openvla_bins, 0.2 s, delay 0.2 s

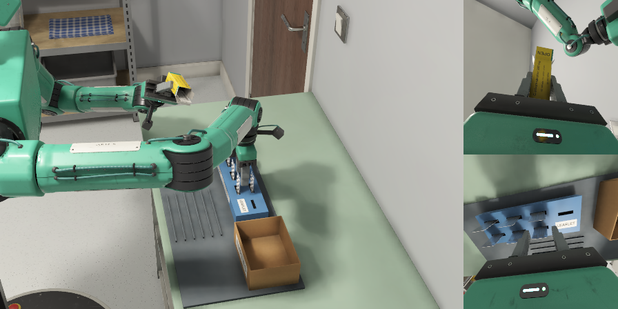R 29 55 1746, -2 78 63, 21 61 -76, 46. L -144 -180 1704, 51 -7 -85, 85 15 50, 36. Base. Camera 1214, 2 -79 -61

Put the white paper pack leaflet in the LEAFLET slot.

127 120 122 130 128 128 108 128 128 128 128 128 128 72 128 128 128
